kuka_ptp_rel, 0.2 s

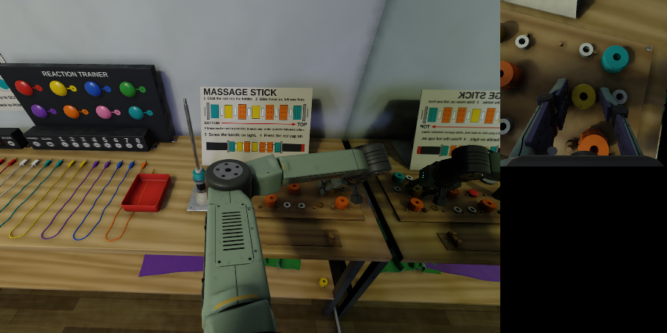R joints -26 83 92 93 126 89 88, 843 -140 31, 44 20 -87, 41 -91 0, 44. Torso joints 616. Base. Head 11 42. Camera 238 17 623, 73 15 -67, 20 -98 0

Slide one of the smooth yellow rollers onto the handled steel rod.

PTP_REL {A1 0.08, A2 -0.08, A3 0.13, A4 -0.15, A5 0.09, A6 -0.14, A7 -0.03}
